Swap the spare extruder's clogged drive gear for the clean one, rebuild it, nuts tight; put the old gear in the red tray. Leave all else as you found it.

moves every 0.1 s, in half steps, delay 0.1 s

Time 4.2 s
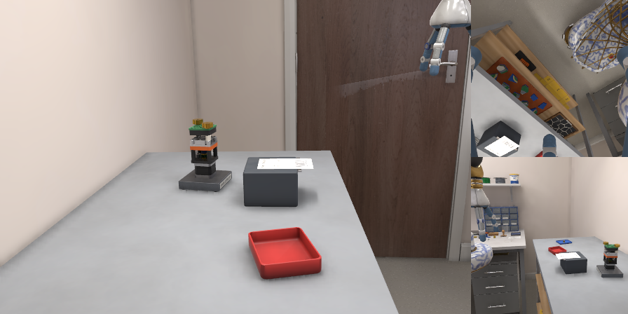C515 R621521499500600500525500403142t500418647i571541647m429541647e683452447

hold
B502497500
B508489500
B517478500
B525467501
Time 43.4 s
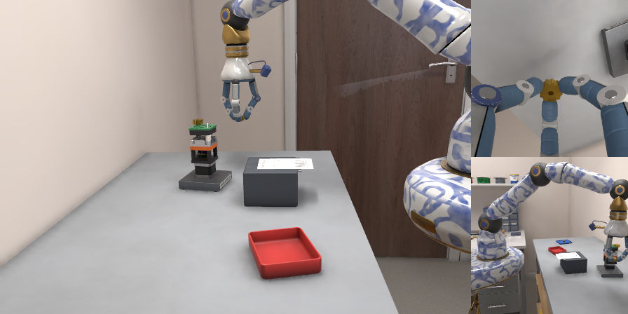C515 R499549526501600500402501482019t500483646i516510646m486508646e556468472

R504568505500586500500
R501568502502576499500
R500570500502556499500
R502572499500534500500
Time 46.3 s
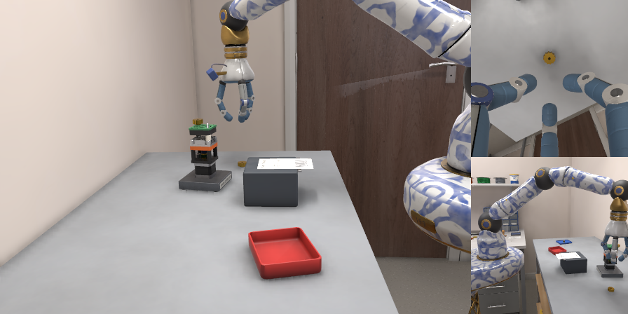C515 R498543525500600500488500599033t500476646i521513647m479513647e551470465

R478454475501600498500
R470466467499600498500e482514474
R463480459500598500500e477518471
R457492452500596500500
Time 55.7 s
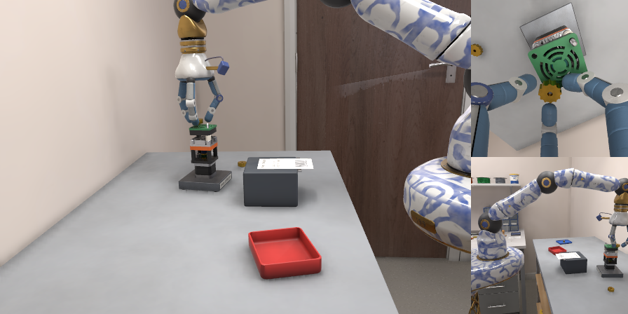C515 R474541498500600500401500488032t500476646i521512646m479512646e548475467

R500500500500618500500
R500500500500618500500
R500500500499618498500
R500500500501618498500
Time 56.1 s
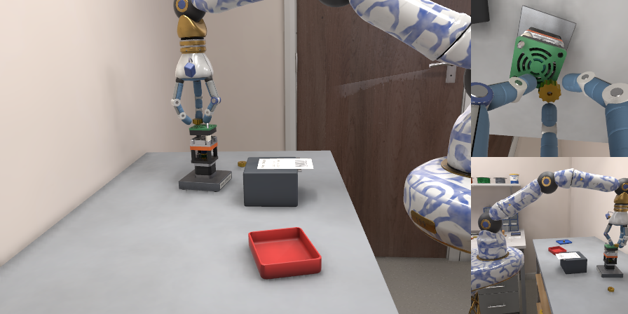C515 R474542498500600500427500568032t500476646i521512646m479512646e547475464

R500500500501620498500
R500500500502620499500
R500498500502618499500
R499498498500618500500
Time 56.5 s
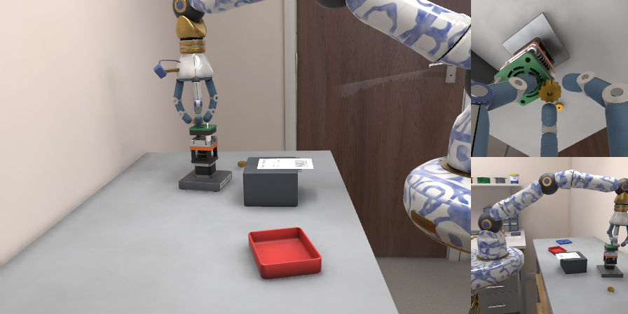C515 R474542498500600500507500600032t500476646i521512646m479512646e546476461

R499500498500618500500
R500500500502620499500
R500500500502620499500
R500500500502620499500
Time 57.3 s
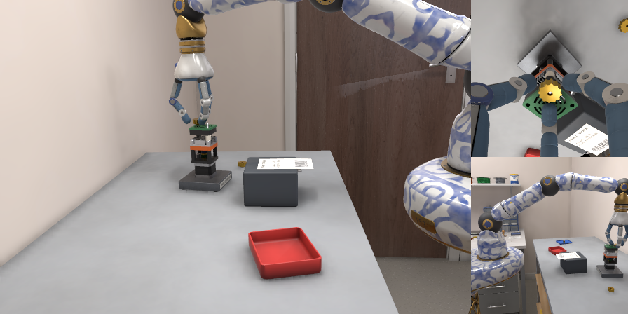C515 R474542498500600500598500480032t500476646i521512646m479512646e543477456

R502500499500550500500e489510484
R500500500500526500500
Re493508490
hold
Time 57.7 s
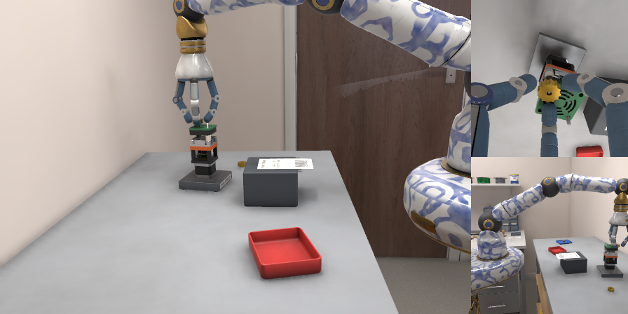C515 R474542498500600500587500450032t500476646i521512646m479512646e541479453

hold
Rt500501500i498499500m502499500
Rt500504500i496498500m504498500
Ri496498500
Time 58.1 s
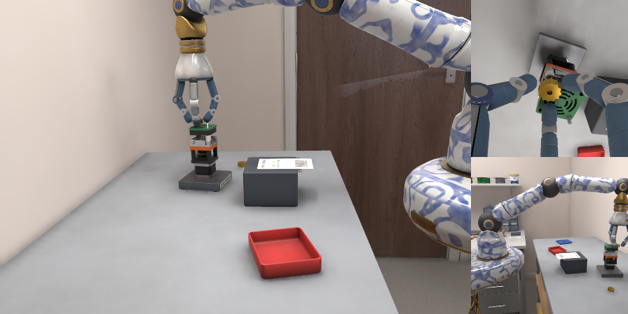C515 R474542498500600500587500451029t500477646i520511646m480511646e541479453

R500498500500498500500t500504500i496498500m504498500
Rt500504501i496498500m504498500
R500500500500496500500i499500500m504498500
R500500500500488500500t500499500m504498500
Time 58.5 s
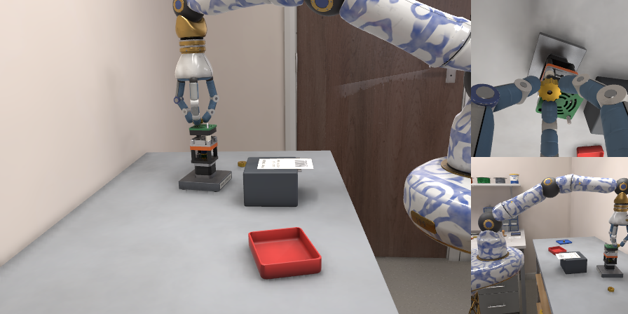C515 R474541498500600500588500452022t500481647i517510647m484509647e541479453

R500500500500476500500t500502499i498499499m501500500
R500500500500458500500t500507497i492495496m505497497
R501500502500442500500t500511496i488492494m510494494
R500500500498422501500t500512495i486490492m514492492
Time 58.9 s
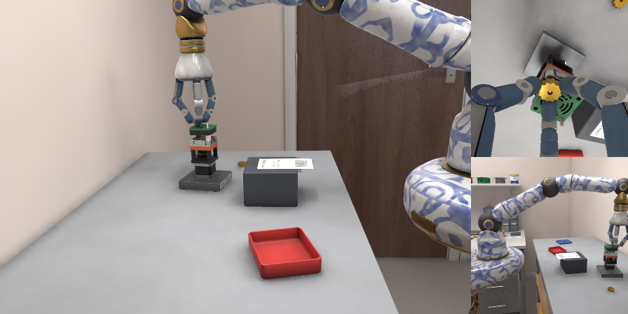C515 R474542498500600500598500479019t500483646i515511646m485508646e542479454

R500498500498406501500m514493493
R500498500498394501500
R500498500501388502500i487489493
R500498500499384502500
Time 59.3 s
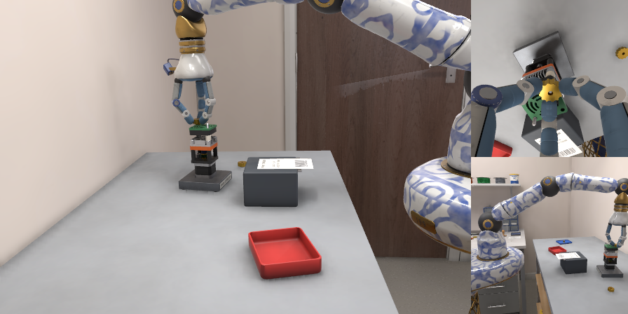C515 R474542498500600500585500552019t500483646i515511646m485508646e543477456

R500498500498382501500
R498500501500382500500
R500500500499382502500
R500498500499384502500
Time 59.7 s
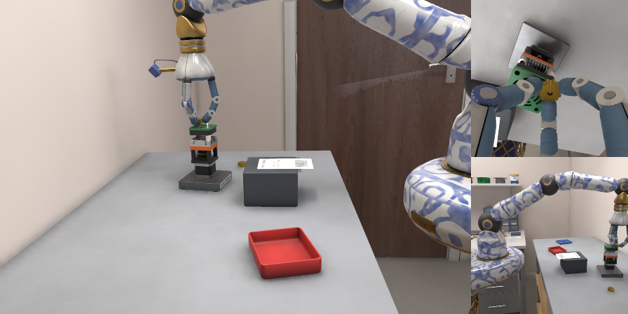C515 R474542498500600500515500599019t500483646i515511646m485508646e545476459

R498498501498384501500
R498498499500382500500i488489493m515494492
R499500498499382502500
R499500498499382502500
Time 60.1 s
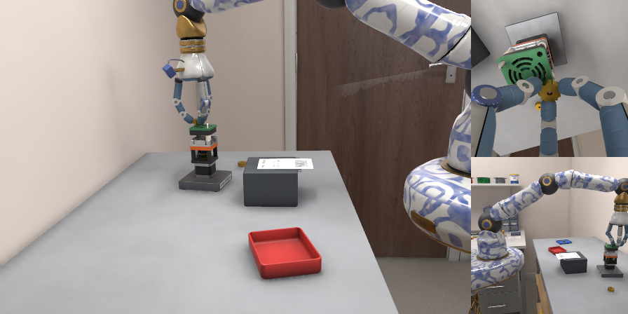C515 R474541498500600500443500582019t500483647i514511646m485508646e546476461

R499498498498382501500m514495493
R499498498500384500500
R499500498498384501500
R499500498498382501500
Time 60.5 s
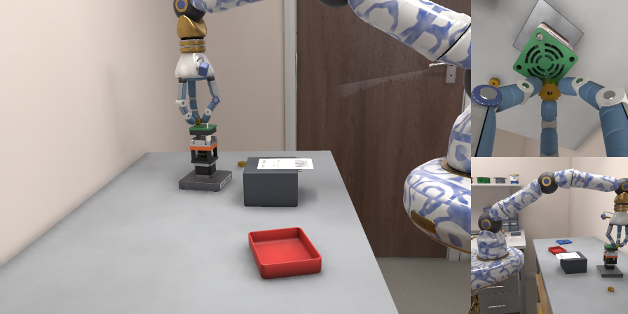C515 R474541498500600500401500510019t500483647i515510647m485508646e547475464

R501500498498382501500
R501498498501384502500
R501500498499384502500
R501500498498382501500
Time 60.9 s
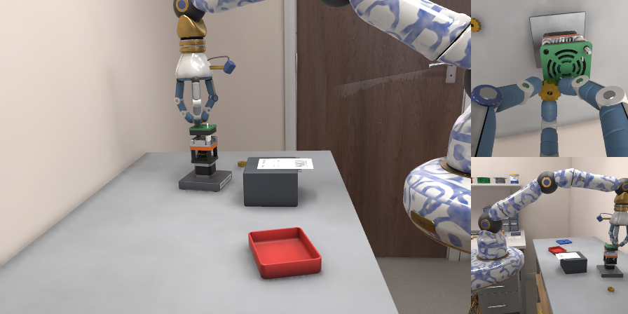C515 R474541498500600500436500423019t500483647i515510647m485508646e549475468

R501500498500382500500
R501500498500382500500
R504498499498384501500
R504500499498384501500
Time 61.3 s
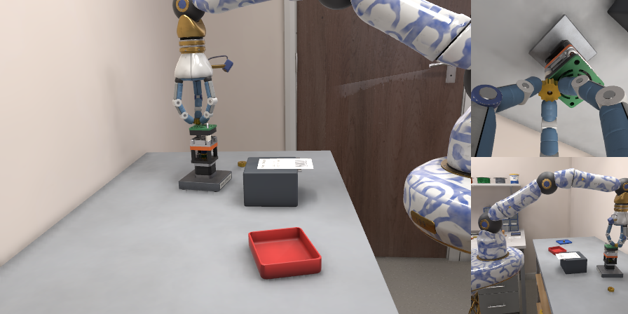C515 R473541498500600500517500402019t500483647i515510647m485508646e550475471

R502500499499384502500
R502498499499392502500
R502500499500406500500
R502500499500428500500
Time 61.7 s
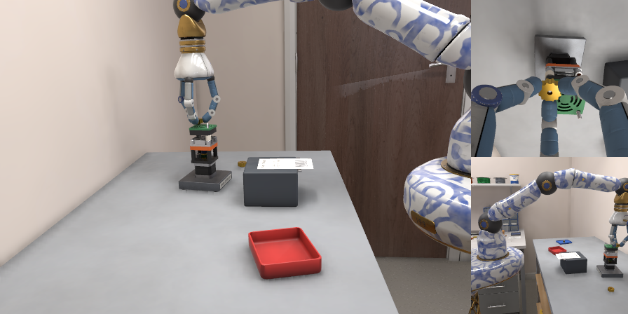C515 R474541498500600500582500443019t500483647i515510647m486508646e551476474

R502500501500452500500
R502500501500474500500
hold
hold
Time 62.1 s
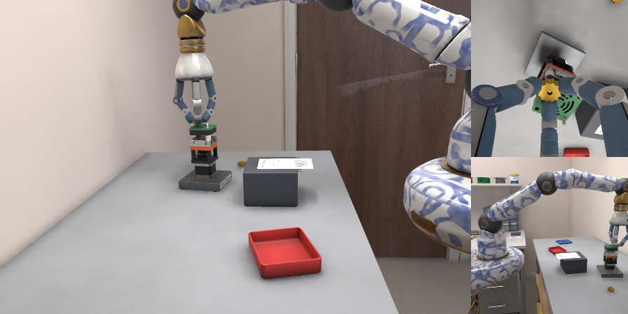C515 R474541498500600500593500464019t500483647i515510647m486508646e551476474

Rt499509496i491492495m511497495
R502500501500504500500t500503499i497497499m504499499
R502498501500508500500t500499500i501500500m499500500
R502500501500516500500t500499500i501501500m499501500
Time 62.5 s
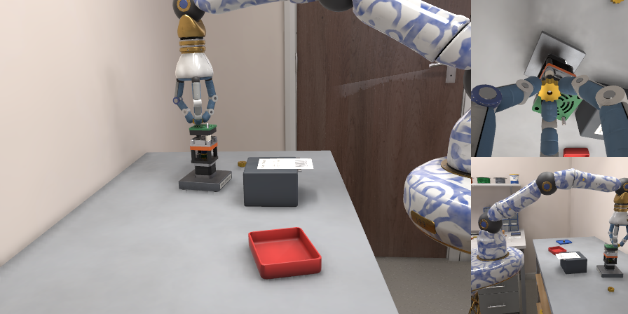C515 R474541498500600500592500462021t500481647i516510647m485508647e551476474

R501500502500536500500t500499500i502501500m499501500
R500500500500556500500t500498500i502501500m499501500
R500500500500578500500t500495499i504502499m496503499
R500500500499596498500i504502499m495503499
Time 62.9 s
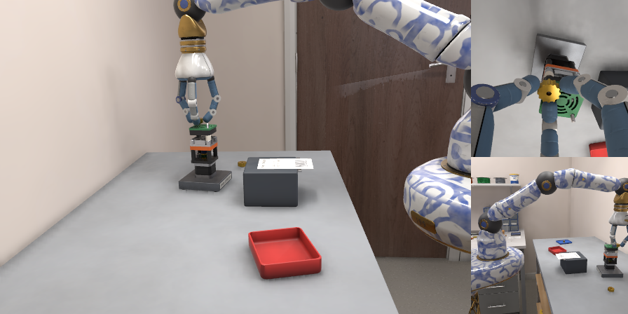C515 R474541498500600500571500429026t500478647i518512647m483510647e551475473

R500498500499608498500i503501500m496502500
R499500498501614498500
R502500499501618498500
R500500500501618498500
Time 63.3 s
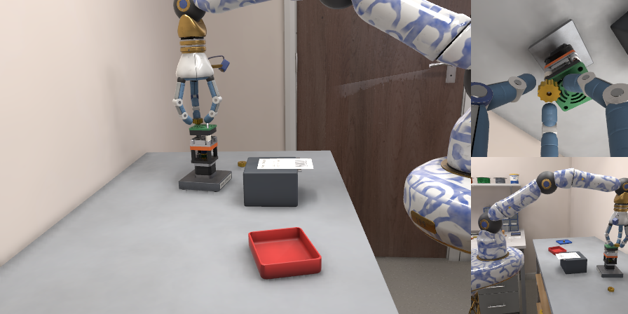C515 R474541498500600500496500400033t500475646i521513647m479512646e550475470

R500500500499618498500
R500500500500618500500
R500500500502618499500
R500498500501620498500
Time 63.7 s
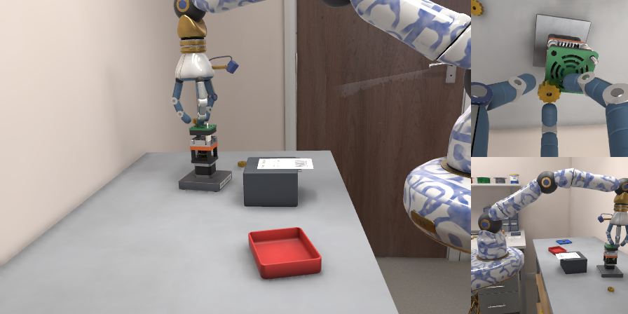C515 R474541498500600500420500439033t500475646i521513647m479512646e549474467

R500498500499620498500
R500500500499618498500
R500500500501618498500
R500500500501618498500
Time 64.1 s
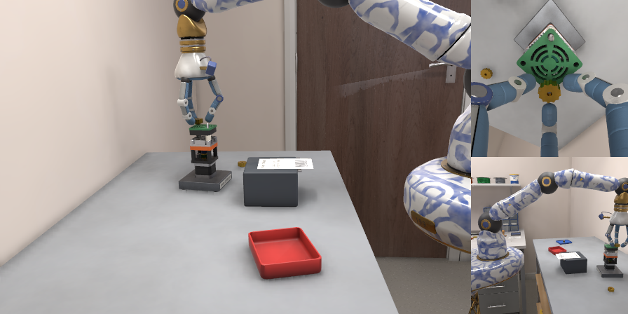C515 R474541498500600500403500523033t500475646i521513647m479512646e547475464

R500500500502618499500
R500500500502618499500
R500500500500618500500
R500500500500618500500
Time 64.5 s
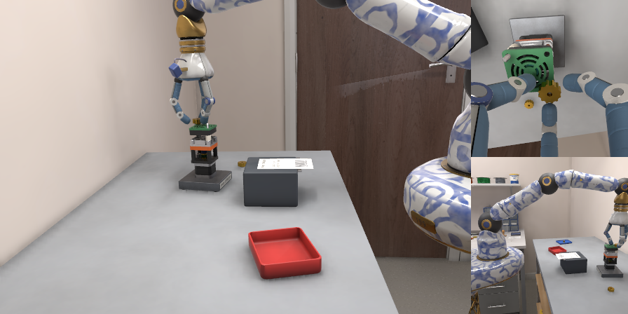C515 R474541498500600500455500589033t500475646i521513647m479512646e546475461

R500498500502620499500
R500498500501618498500
R500500500500618500500
R500500500500618500500
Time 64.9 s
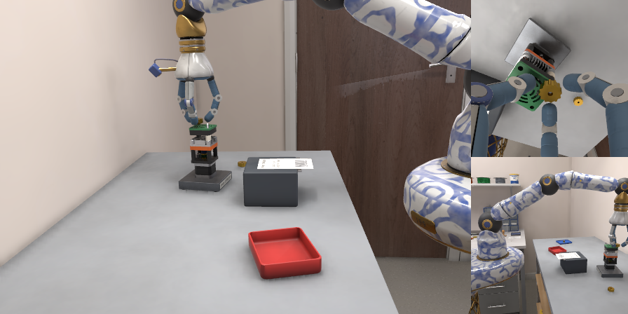C515 R474541498500600500540500592033t500475646i521513647m479512646e544476458

R500500500501620498500
R500500500501618498500
R500500500502618499500
R501498498502616499500
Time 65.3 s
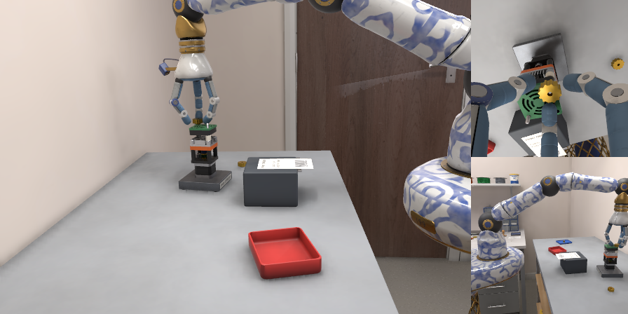C515 R474541498500600500596500528033t500475646i521513647m479512646e543478456

R500500500500608500500
R500500500500596500500
R500500500500574500500
R500500500501550498500e490514488
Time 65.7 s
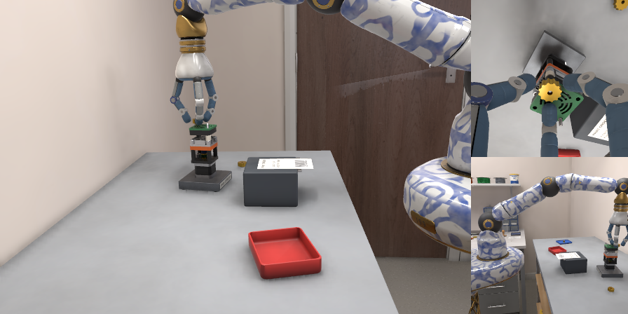C515 R474541498500600500591500459033t500475646i521513647m479512646e542478454

R500500500499526498500
R500500500500508500500
hold
hold
